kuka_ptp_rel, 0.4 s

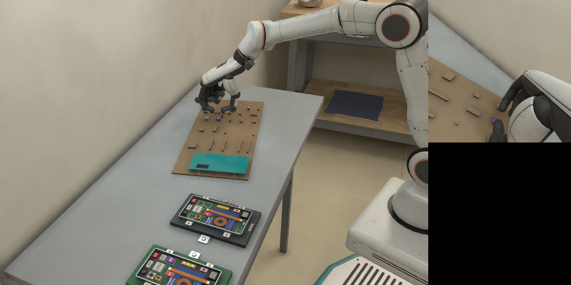R joints 0 19 92 19 49 -58, 707 107 38, -4 8 -100, 88 48 0, 7, tips 24 46 155, 25 88 157, 9 62 105, -14 57 94, -30 55 84. Torso joints 345. Base. Camera -74 927 706, 58 -58 -57, -74 -67 -5

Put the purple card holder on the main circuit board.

PTP_REL {A1 0.89, A2 1.60, A3 -0.74, A4 1.09, A5 0.06, A6 -1.93}
GRIP(7.3)
